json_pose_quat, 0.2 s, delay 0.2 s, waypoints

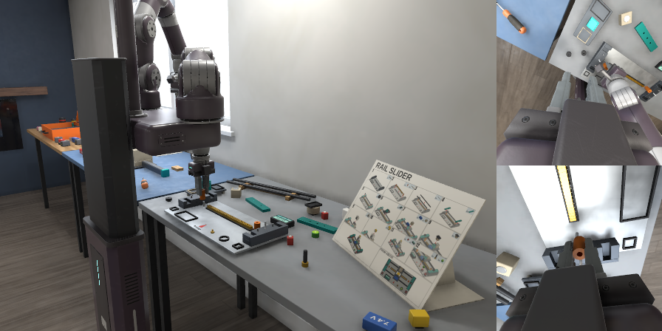R 276 181 79, 0 0 -100, -100 0 0, 21. L 303 352 387, 1 0 -100, 34 -94 0, 30. Base. Camera -502 -1130 567, 59 77 -24, 79 -61 -1
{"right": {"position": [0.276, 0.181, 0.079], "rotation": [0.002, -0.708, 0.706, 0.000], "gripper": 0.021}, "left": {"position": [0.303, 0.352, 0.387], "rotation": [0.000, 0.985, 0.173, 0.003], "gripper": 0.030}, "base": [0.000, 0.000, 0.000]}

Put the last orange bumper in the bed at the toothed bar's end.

{"right": {"position": [0.278, 0.181, 0.077], "rotation": [0.000, -0.711, 0.703, 0.000], "gripper": 0.000}, "left": {"position": [0.302, 0.352, 0.387]}, "base": [0.000, 0.001, 0.000]}
